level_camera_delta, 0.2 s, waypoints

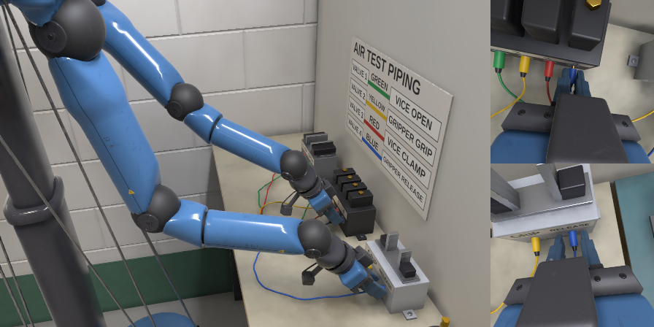R 253 718 661, 66 75 11, 17 0 -99, 30. L 210 719 911, 54 84 10, 18 0 -98, 12. Base. Camera 770, -3 51 86, 100 5 0

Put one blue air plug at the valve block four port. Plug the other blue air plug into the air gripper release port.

R500501499500500500500 L501501500500500500512 B500500500
